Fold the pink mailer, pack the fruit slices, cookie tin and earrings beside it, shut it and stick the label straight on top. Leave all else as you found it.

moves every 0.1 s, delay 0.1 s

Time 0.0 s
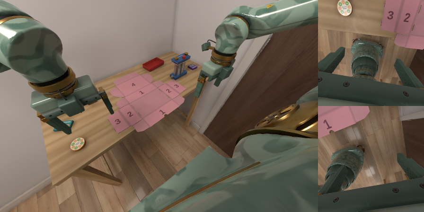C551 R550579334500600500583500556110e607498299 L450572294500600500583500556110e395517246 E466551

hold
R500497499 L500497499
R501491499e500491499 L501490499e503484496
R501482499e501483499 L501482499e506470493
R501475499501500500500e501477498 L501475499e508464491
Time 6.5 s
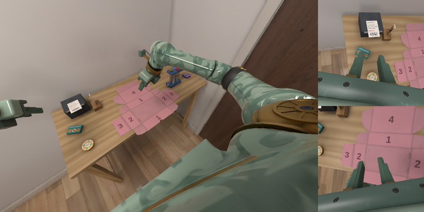C551 R479596358457589514553513584030e571565334 L384587311488581557593489535030e372547208 E466551

R522506485487512488500 L519522467480493487500
R523504487488512487500 L519518466480493488500
R523503488489512488500 L519514467481494489500
R522502490491512488500 L519512468482496490500
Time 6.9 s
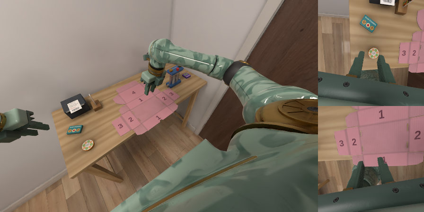C551 R488598352474597502569517570030e571560336 L392596296499595531586485549030e372545209 E466551

R522501492492512489500 L519508470483498491500
R521500493493512490500 L517506473484499492500
R514500495495508494500 L511503483490499495500
R505500498498503497500
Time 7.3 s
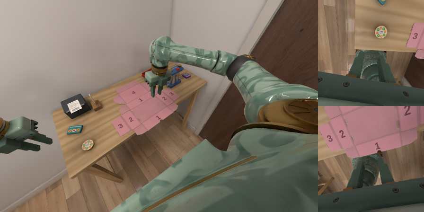C551 R496599349487599495581513557030e573555337 L398599286509599510583487554030e372543210 E466551

hold
L500499500
hold
B501494501
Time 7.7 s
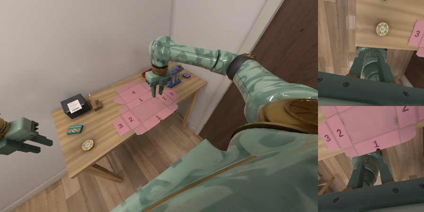C551 R497599348490599494583512555030e573554337 L399599284510599507582488555030e372543210 E466551

B503485503
B505474506
B506463508
B508454510
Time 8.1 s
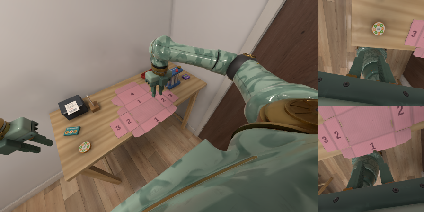C551 R497599348490599494583512555030e572554336 L399599284510599507582487555030e371543209 E466551

B509447511
B510441512
B511438513
B512437513
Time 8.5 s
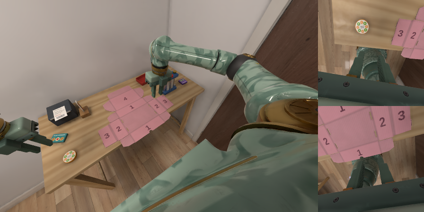C551 R497599348490599494583512555030e571554335 L399599284510599507582487555030e370543208 E466551

B511438513
B510442513
B509447512
B509453510
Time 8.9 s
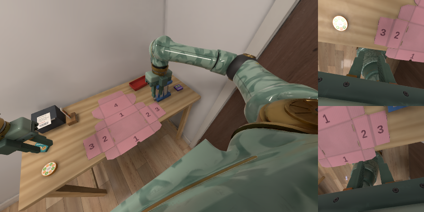C551 R497599348490599494583512555030e571554334 L399599284510599507582488555030e370543208 E466551

B507462508
B505472505
R499499498 B502483503
hold
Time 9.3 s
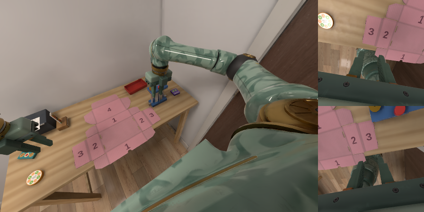C551 R497599348490599493583512555030e571554336 L399599284510599507582488555030e371543209 E466551

hold
hold
hold
hold
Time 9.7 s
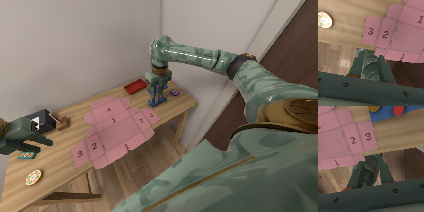C551 R497599348490599494583512555030e573554337 L399599284510599507582487555030e373543210 E466551

hold
hold
hold
E512501
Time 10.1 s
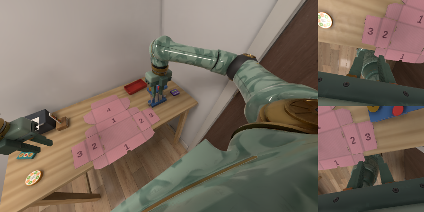C551 R497599348490599494583512555030e573554337 L399599284510599507582488555030e372543210 E466551

E538502
E572505
E600506
E613507
